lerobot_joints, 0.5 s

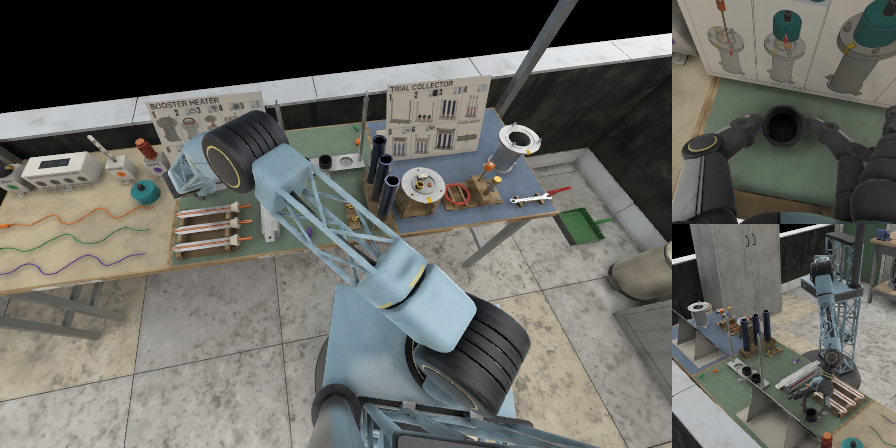R joints -56 71 12 67 -77 31 -172, 601 804 795, 56 25 -79, 41 -91 1, 53, tips 0 -39 176, 30 125 157, 0 37 178, -30 125 157. Torso joints 555. Camera 4 212 1688, 47 6 -88, 12 -99 0
{"j1.pos": -56.1, "j2.pos": 71.0, "j3.pos": 11.7, "j4.pos": 66.6, "j5.pos": -76.9, "j6.pos": 31.3, "j7.pos": -172.4, "grip.pos": 35, "thumb_x.pos": 0.0, "thumb_y.pos": -39.4, "thumb_z.pos": 175.9, "index_x.pos": 30.3, "index_y.pos": 124.5, "index_z.pos": 156.8, "middle_x.pos": 0.0, "middle_y.pos": 36.9, "middle_z.pos": 178.1, "ring_x.pos": -30.3, "ring_y.pos": 124.7, "ring_z.pos": 157.1, "t1.pos": 555.3}

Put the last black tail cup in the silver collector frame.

{"j1.pos": -56.1, "j2.pos": 71.0, "j3.pos": 11.7, "j4.pos": 66.6, "j5.pos": -76.9, "j6.pos": 31.3, "j7.pos": -172.4, "grip.pos": 22, "thumb_x.pos": 0.0, "thumb_y.pos": -19.4, "thumb_z.pos": 170.4, "index_x.pos": 30.3, "index_y.pos": 111.0, "index_z.pos": 167.7, "middle_x.pos": 0.0, "middle_y.pos": 8.4, "middle_z.pos": 170.3, "ring_x.pos": -30.3, "ring_y.pos": 111.5, "ring_z.pos": 167.5, "t1.pos": 555.3}
